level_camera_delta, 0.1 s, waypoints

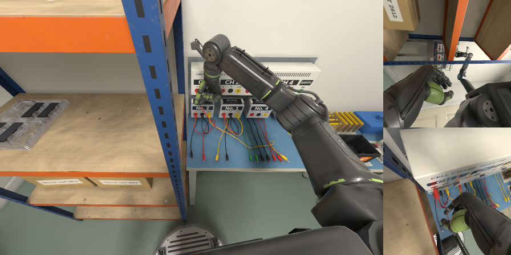R 31 384 480, -51 83 -22, 63 53 56, 3, tips 14 33 124, 15 60 126, 6 43 72, -10 40 66, -22 40 58. L -217 564 -60, 75 -66 5, -7 -15 -99, 10, tips 15 -34 125, 21 -59 126, 4 -59 126, -13 -60 122, -28 -62 109. Base. Head -9 49. Camera 611, 0 75 66, 100 0 0

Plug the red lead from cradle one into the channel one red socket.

R493505496527476471499t500500500i501501500m500500501r500500500l500500500 L500500500500500500499t500500500m500500500r500500500l500500500 B500500500 E502500
